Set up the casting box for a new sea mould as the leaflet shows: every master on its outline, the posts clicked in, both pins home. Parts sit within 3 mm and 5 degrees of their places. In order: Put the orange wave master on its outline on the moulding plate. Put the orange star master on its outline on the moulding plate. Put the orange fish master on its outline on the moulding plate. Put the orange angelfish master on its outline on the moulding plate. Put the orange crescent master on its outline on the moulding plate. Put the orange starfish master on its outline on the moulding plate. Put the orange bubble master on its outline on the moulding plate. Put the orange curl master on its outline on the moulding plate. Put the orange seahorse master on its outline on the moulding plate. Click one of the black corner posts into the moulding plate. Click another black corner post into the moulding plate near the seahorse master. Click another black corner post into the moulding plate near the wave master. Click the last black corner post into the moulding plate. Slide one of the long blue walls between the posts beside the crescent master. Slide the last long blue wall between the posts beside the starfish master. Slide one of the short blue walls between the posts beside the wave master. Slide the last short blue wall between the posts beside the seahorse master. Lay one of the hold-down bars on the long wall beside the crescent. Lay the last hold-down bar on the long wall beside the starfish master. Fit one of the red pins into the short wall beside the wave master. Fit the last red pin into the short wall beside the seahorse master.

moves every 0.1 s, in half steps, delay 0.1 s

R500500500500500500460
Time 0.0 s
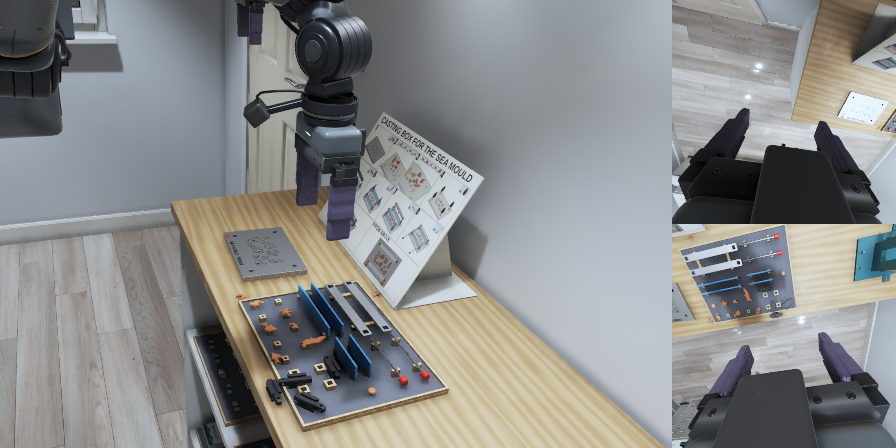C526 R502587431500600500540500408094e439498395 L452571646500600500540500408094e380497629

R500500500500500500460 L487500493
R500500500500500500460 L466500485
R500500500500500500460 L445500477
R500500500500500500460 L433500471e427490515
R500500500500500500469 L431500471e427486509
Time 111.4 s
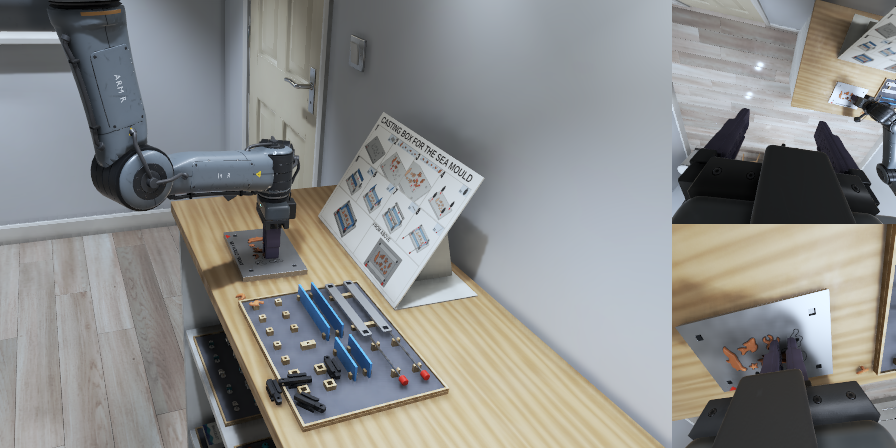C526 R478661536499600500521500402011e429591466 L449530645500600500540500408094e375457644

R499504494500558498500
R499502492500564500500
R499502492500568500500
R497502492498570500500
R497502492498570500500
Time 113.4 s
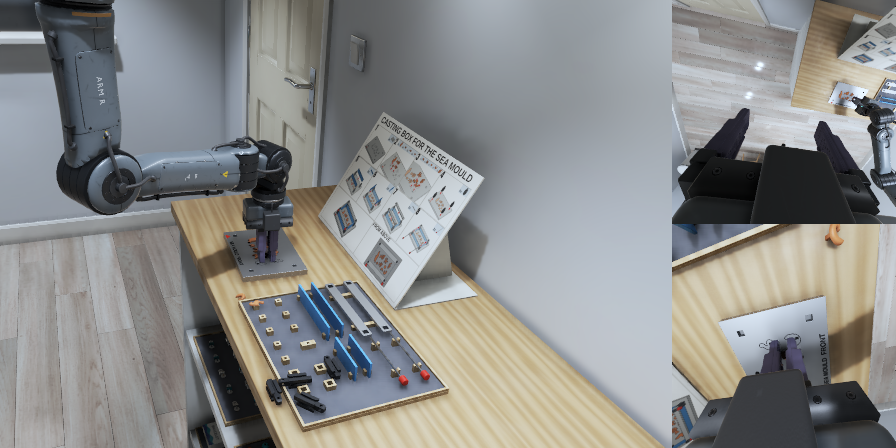C526 R476662533500600500408500461011e420592464 L449530645500600500540500408094e375457644

R502502502502468500500
R502504502
R500508502500498500500
hold
R502506502
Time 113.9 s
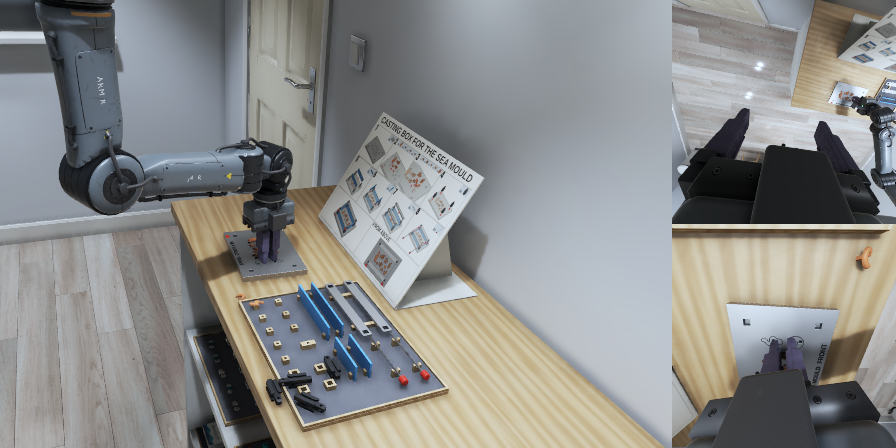C526 R476662533500600500417500444011e420591464 L449530645500600500540500408094e375457644

hold
R502504502500500500497
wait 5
R502504502502500500504
hold
hold
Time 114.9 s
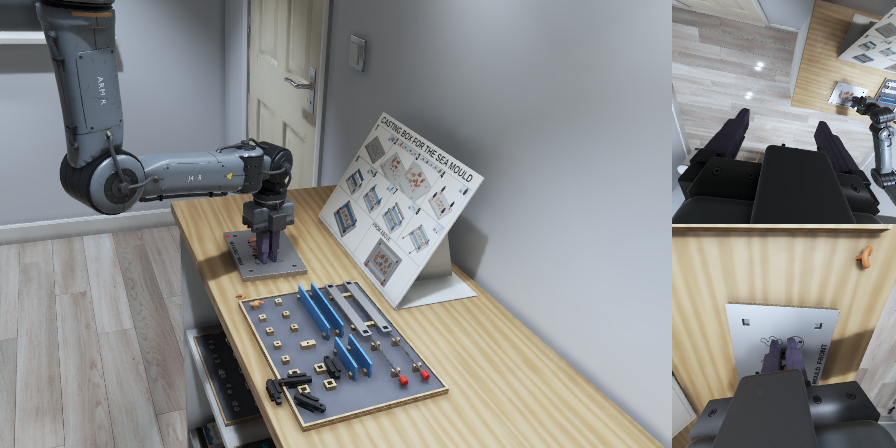C526 R476662533499600501417500444011e420592464 L449530645500600500540500408094e375457644

hold
R504504502
hold
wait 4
R504504502500500500506
hold
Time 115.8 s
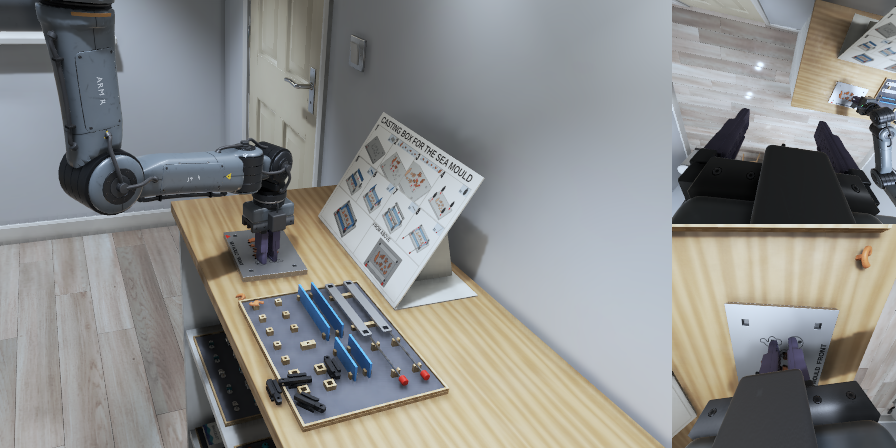C526 R476662533499600500417500444014e420592464 L449530645500600500540500408094e375457644

hold
hold
hold
hold
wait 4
R504494502
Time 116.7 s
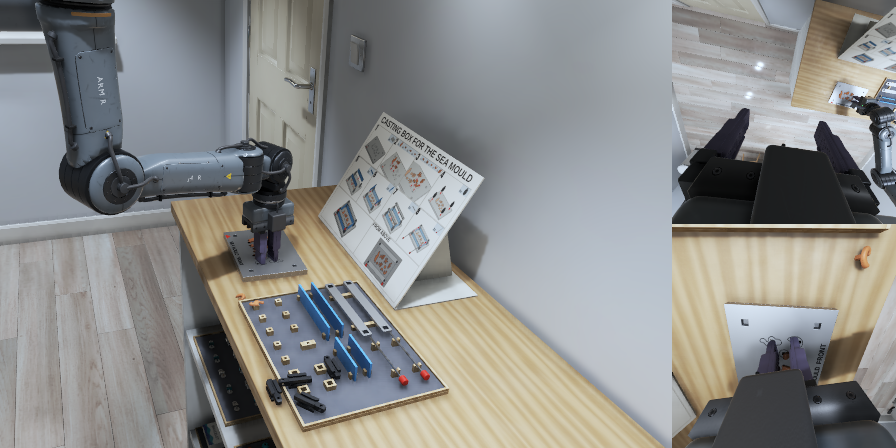C526 R476662533499600500417499444019e420592464 L449530645500600500540500408094e375457644

R504478502
R502466502
R500464500
R500474500
R500488500
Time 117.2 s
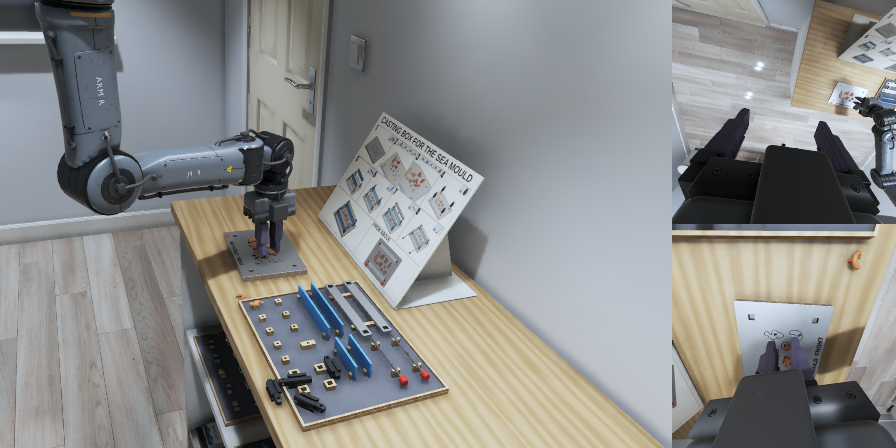C526 R477655533499600501417500444020e419592464 L449530645500600500540500408094e375457644

hold
hold
R502500500498502498500
R508500497498504496500
R523502490493508495500
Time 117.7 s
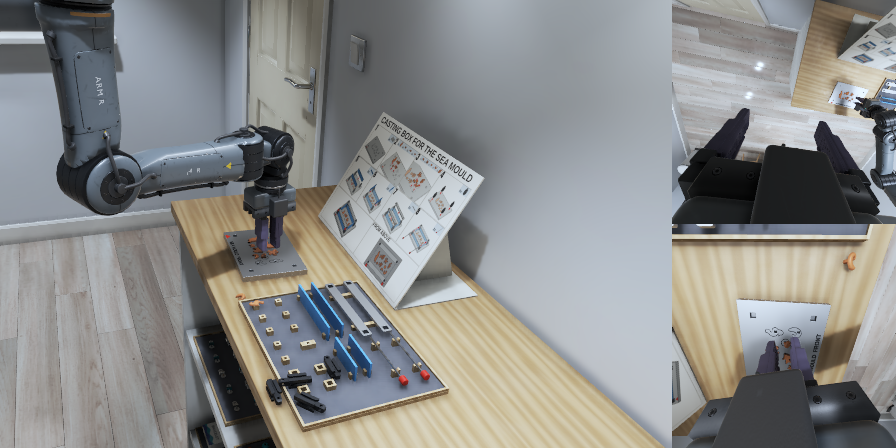C526 R477655533500600500417500445020e421592463 L449530645500600500540500408094e375457644

R537502484487514493500
R550504479483520490500
R558506474479524488500
R556508474477524490500
R550510479481522492500
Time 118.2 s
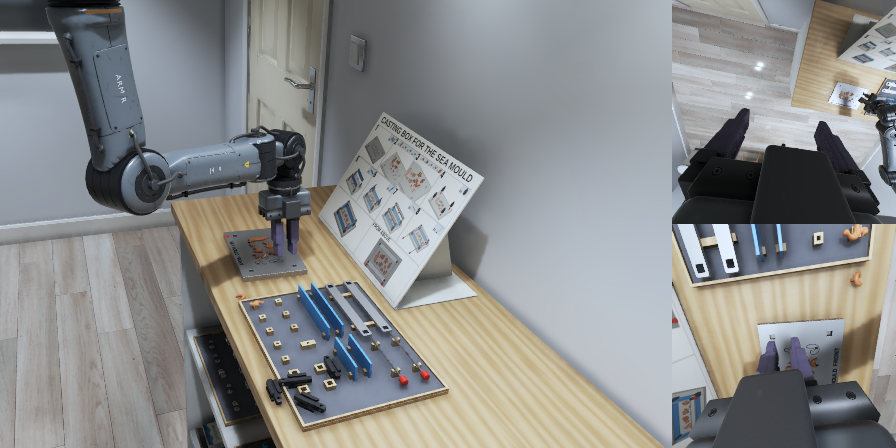C526 R489656528507598484408500460020e436590463 L449530645500600500540500408094e375457644

R535510484487516495500
R521512490492510497500
R510512495
R502508500
R500506500
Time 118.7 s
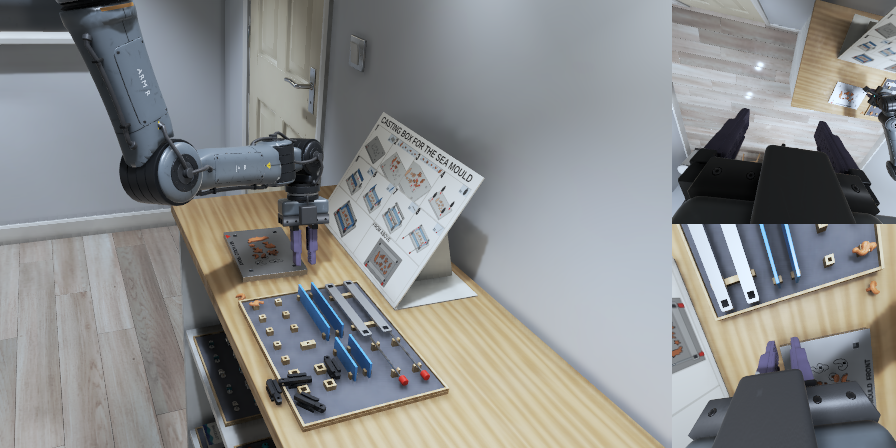C526 R497659524508596474405500470020e442588465 L449530645500600500540500408094e375457644

hold
R500502500
R500502500498500500500
hold
hold
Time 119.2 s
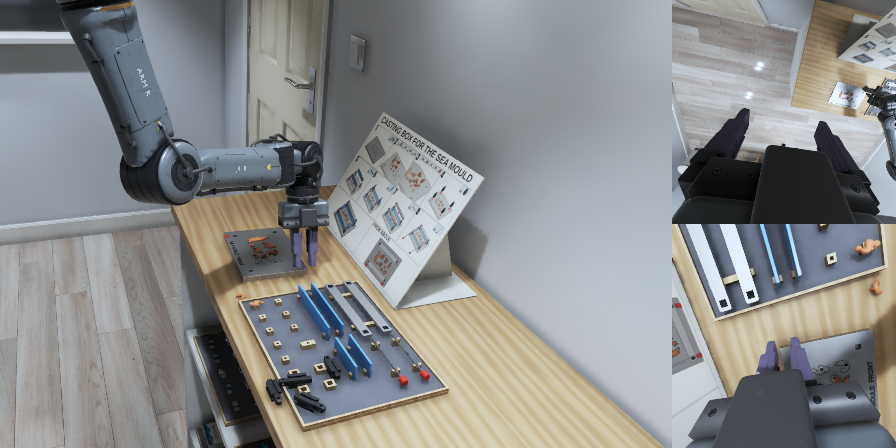C526 R496660524509596473405500470020e442588466 L449530645500600500540500408094e375457644

hold
R498494500
R498486500
R498480500500496500500
R496478500498490498500
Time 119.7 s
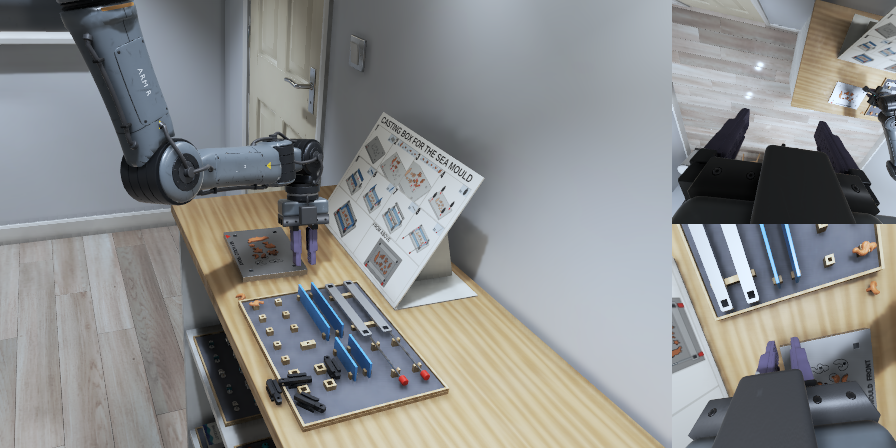C526 R496658525509596473405500470020e442588465 L449530645500600500540500408094e375457644

R488486503496478496500
R482494506494466497500
R475498509489452495500
R471498511489440491500
R467498513489434487500
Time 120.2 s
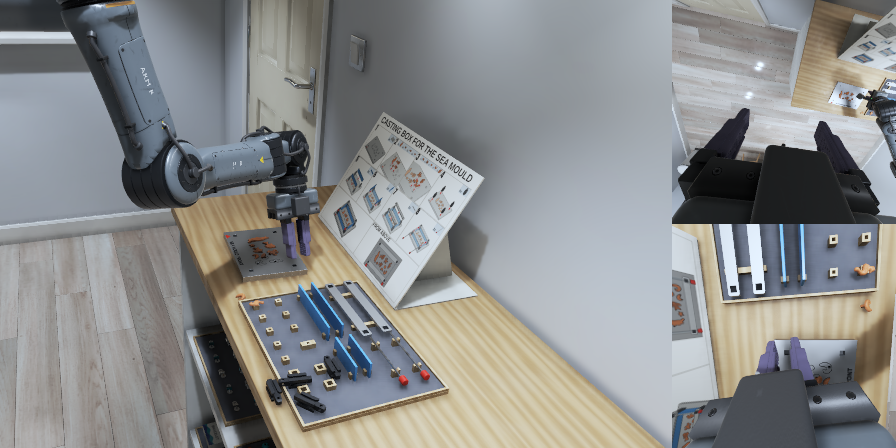C526 R491655526522593472420501440020e446587458 L449530645500600500540500408094e375457644

R465498516491432487500
R464498518493430487500
R464498518492430485500
R464498520496432484500
R464498522499434486500e592442513
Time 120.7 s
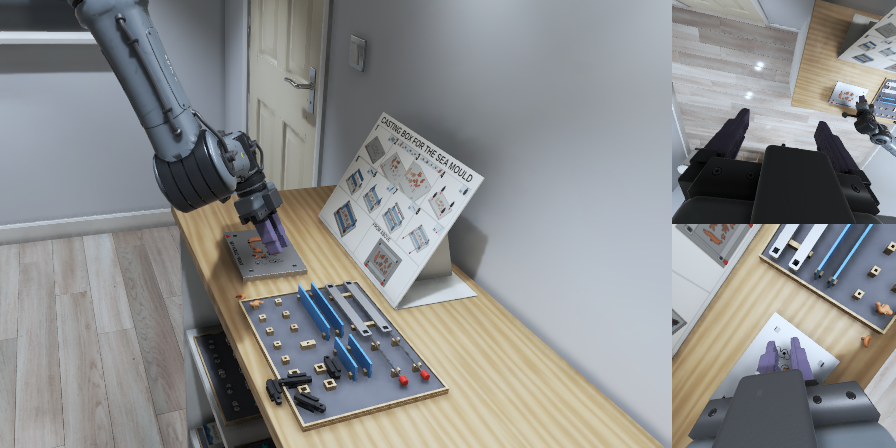C526 R481654531550586489475502403020e464578451 L449530645500600500540500408094e375457644

R466498518501442486500e590438531
R474498517501452490500e574442539
R479502512501466494500e546458534
R489504507502480496500e527474525
R496508502e512490515
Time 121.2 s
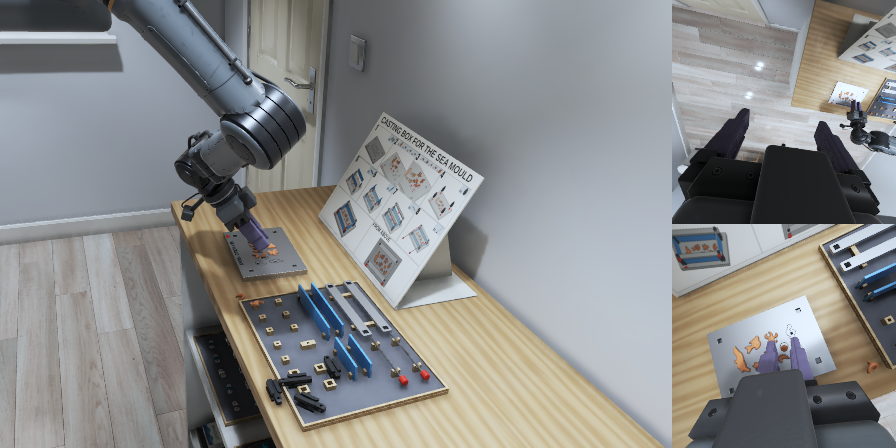C526 R474654535558580515520503402020e482564460 L449530645500600500540500408094e375456644

R500508502500498500500
hold
R498504500
hold
hold
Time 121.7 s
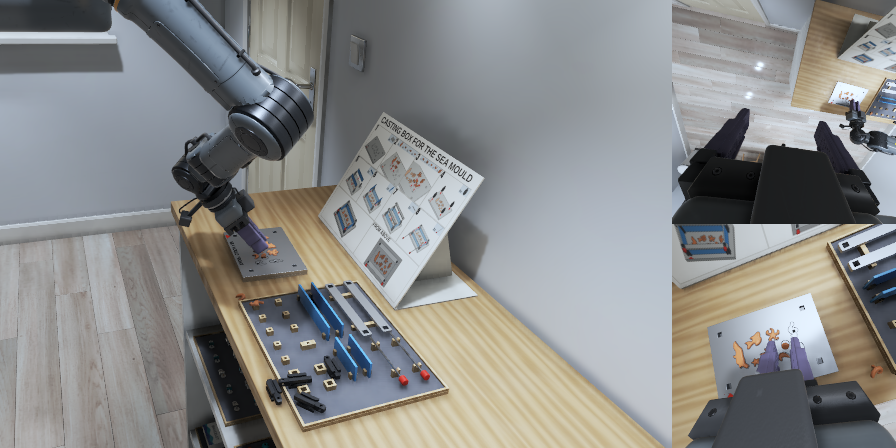C526 R473656535558580516522503403020e482564462 L449530645500600500540500408094e375457644

hold
R506508501
R508516501
R508516503
R508514503
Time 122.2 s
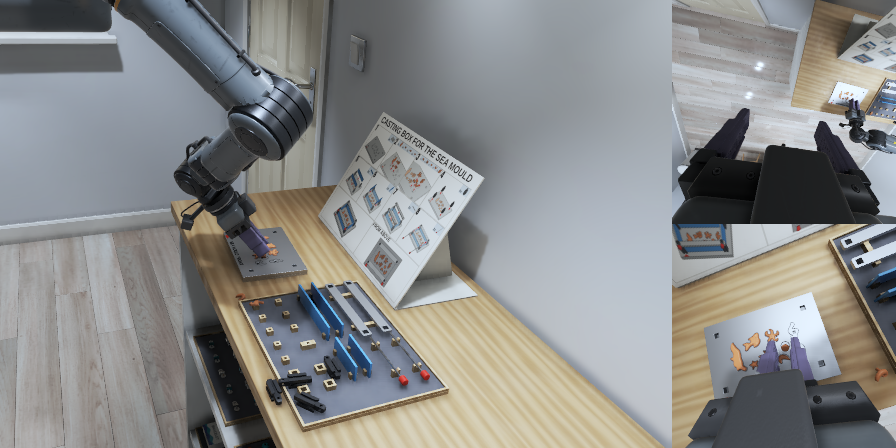C526 R475658536558580516522503403020e482564463 L449530645500600500540500408094e375457644

R508512501498500502500
R506508501
R502504502500500500500
hold
hold
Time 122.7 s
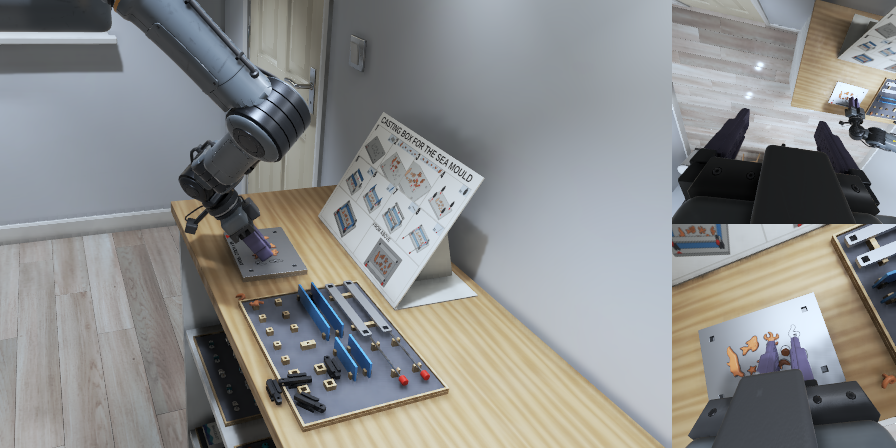C526 R476660536558580515522502403020e481565463 L449530645500600500540500408094e375457644

R502502500
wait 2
R502502500500500500497
R502502500500500500497
R502502500500500500497
hold
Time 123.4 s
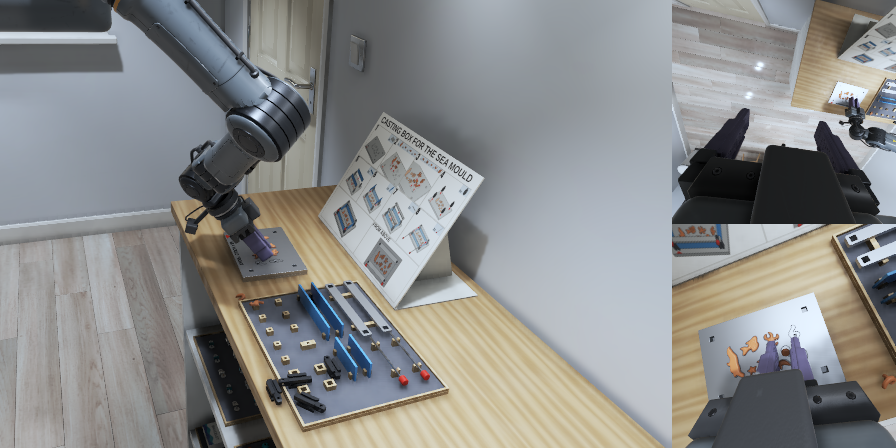C526 R476660536558580515522502403020e481565463 L449530645500600500540500408094e375457644

R502502500500500500497
R502502502500500500497
hold
R500502502502500500497
hold
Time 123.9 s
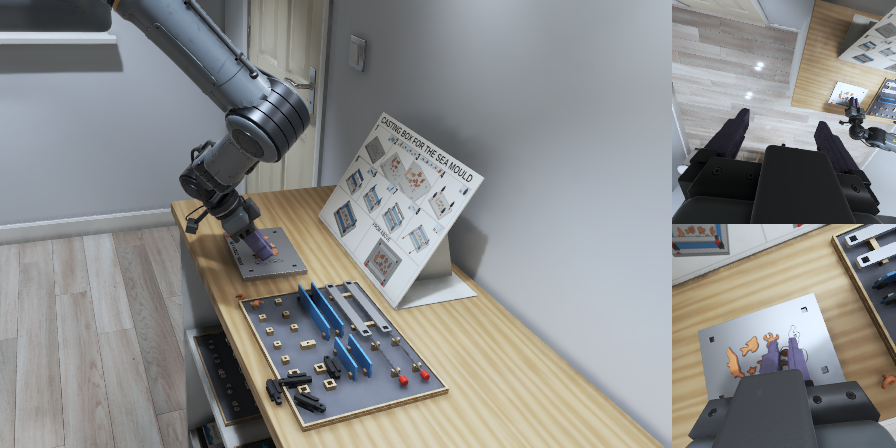C526 R476660536558580515522503402012e481565463 L449530645500600500540500408094e375457644

R500502502500500500497
hold
hold
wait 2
R500494502
R500486502
